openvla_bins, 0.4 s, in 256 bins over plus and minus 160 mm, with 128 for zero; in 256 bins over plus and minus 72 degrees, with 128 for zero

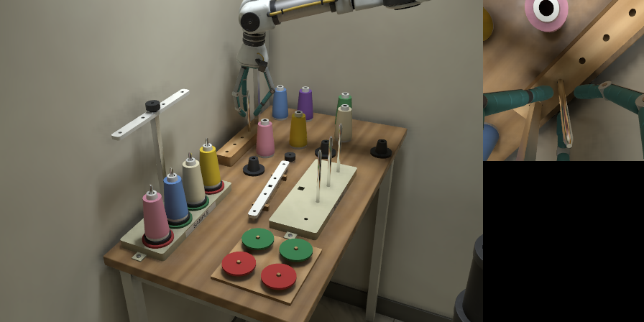R 21 -142 1494, -6 83 55, -97 -17 15, 27, tips 0 -20 199, 18 10 199, -17 10 199. Base. Camera 714, -4 -87 -50

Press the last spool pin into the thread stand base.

128 130 129 128 128 128 22 128 131 128 126 127 128 130 127 128 128 128 128
